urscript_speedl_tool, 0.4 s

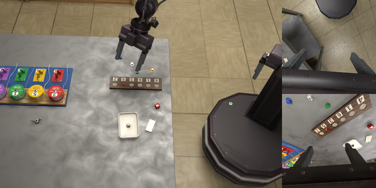R -22 844 705, -29 86 -41, 81 0 -58, 80. L 409 704 513, 0 100 0, 81 0 -58, 110. Camera 958, 2 83 56, 100 -3 0

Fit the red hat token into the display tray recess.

speedl(in_tool([-0.002, 0.003, 0.000, 0.00, 0.00, 0.00]), a=5) # right
rq_move(70) # right
speedl(in_tool([0.000, 0.000, 0.000, 0.00, 0.00, 0.00]), a=5) # left
rq_move(0) # left
